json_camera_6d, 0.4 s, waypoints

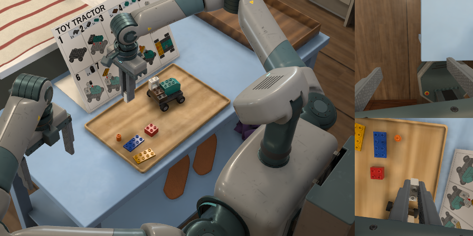R -154 -75 1748, -4 67 74, -70 -55 46, 15. L -316 119 1380, -3 67 74, 61 -57 55, 128. Camera 1358, 3 -67 -74
{"right": {"position": [-0.154, -0.075, 1.748], "rotation": [-0.712, 0.501, -0.492, -0.701, -0.546, 0.459], "gripper": 0.015}, "left": {"position": [-0.316, 0.119, 1.380], "rotation": [-0.794, -0.464, 0.392, 0.607, -0.575, 0.548], "gripper": 0.128}}

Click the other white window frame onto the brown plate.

{"right": {"position": [-0.065, -0.117, 1.754], "rotation": [-0.799, 0.430, -0.420, -0.601, -0.605, 0.523], "gripper": 0.000}, "left": {"position": [-0.315, 0.119, 1.380], "rotation": [-0.794, -0.465, 0.391, 0.607, -0.574, 0.549], "gripper": 0.128}}
